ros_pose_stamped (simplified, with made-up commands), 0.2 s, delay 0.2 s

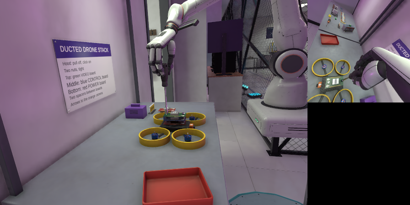R 572 68 1146, 2 0 -100, 53 85 1, 26, tips 22 41 176, 34 87 178, 9 89 178, -15 61 79, -31 60 73. Base. Camera 383 887 1215, 28 -93 -25, -96 -27 -8
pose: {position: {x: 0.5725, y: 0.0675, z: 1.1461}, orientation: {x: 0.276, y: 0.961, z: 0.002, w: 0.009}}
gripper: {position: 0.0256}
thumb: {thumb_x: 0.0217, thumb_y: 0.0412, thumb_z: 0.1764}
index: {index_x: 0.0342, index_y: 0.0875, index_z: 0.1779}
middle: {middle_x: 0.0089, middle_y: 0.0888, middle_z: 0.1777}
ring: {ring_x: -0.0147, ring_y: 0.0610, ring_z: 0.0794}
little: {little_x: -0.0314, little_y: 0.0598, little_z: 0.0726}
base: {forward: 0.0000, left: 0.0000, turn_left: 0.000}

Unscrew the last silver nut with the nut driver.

pose: {position: {x: 0.5734, y: 0.0679, z: 1.1443}, orientation: {x: -0.083, y: 0.997, z: 0.003, w: 0.008}}
gripper: {position: 0.0109}
thumb: {thumb_x: 0.0227, thumb_y: 0.0589, thumb_z: 0.1715}
index: {index_x: 0.0321, index_y: 0.0784, index_z: 0.1751}
middle: {middle_x: 0.0086, middle_y: 0.0790, middle_z: 0.1739}
ring: {ring_x: -0.0151, ring_y: 0.0615, ring_z: 0.0789}
little: {little_x: -0.0308, little_y: 0.0597, little_z: 0.0726}
base: {forward: 0.0001, left: -0.0002, turn_left: 0.000}
